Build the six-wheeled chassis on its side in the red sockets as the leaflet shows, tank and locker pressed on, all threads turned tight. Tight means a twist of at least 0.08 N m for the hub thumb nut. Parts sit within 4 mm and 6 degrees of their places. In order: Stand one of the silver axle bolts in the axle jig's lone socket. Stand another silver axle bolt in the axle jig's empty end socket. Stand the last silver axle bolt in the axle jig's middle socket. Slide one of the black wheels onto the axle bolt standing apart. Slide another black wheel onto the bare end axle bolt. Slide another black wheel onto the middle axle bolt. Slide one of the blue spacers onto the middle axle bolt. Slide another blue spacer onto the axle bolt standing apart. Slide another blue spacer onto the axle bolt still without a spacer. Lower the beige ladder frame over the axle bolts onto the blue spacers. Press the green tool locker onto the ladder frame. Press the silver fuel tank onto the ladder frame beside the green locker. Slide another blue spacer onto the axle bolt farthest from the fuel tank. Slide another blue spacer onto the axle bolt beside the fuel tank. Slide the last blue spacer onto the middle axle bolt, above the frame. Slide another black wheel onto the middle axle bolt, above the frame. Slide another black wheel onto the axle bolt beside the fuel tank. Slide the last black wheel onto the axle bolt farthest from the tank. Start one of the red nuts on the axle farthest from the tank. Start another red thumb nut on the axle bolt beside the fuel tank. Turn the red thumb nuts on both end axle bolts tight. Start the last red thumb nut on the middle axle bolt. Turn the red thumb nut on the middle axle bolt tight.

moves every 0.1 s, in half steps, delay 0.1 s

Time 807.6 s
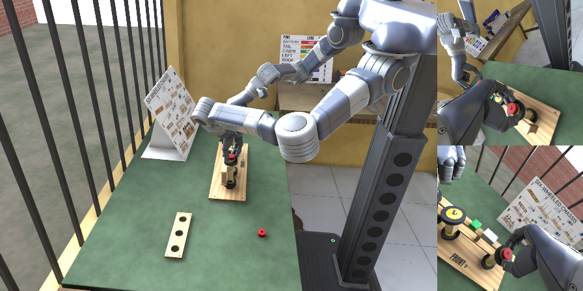C532 R522653535498600501401498490030t514525624i524569625m506570625r490543557l478542551e597618599 L516653478501600501447502415031t515477625i524431626m507431626r490457557l478458551e552592404

R502498502498414500500r500500504l500499503 L502498500502414502500r500500504l500501503
R500498504498420500500r500500504l501497504 L502500500502420502500r500500504l501503504e545496456
R500498502498424500500m501501500r500500502l501498503e466450515 L504500500500424500500r500500502l501502503
R498496500498426500500r500500502l501500504 L504500498500426500500r500500502l501500504e536516482
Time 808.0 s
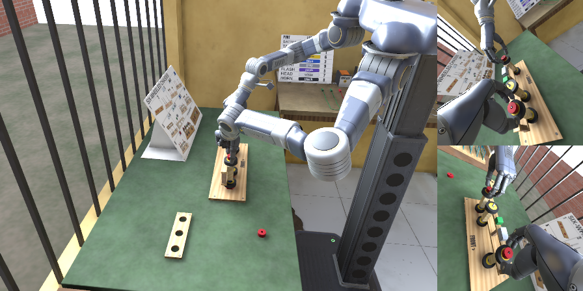C532 R522654536499600500430499429038t515520624i524573625m506573625r490541563l478539556e594599612 L516653478500600502513502401039t515480625i524426626m507427626r490459563l478461556e564594391

R500498498498426500500r500500502l500500502 L504500500502426500500r500500502l500500502e539544496
R500498498498426500500r500499501 L502498500500426500500r500501501l500500501
R500498498500424500500r500499501 L502498500500426500500r500501501
R500500498500416500500 L500500502500418502500
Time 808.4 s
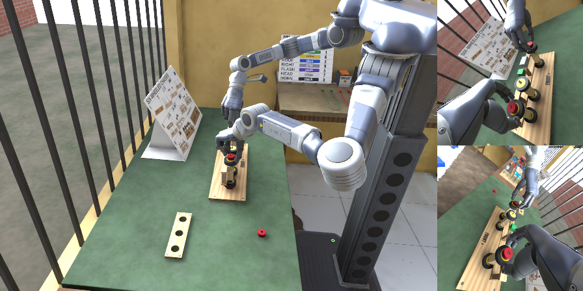C532 R522653536500600498479498402038t515520624i524573625m507574625r490541565l478539559e585596609 L516653478499600501564502424039t515480625i524426626m507427626r490459565l479461559e572599389

R502500500500404500500e417482443 L500500500498404502500
R502500500500394500500 L500500500498392500500
R500500498500392500500e410468418 L500500498498388500500
R502500498500400500500 L504502498498398500500
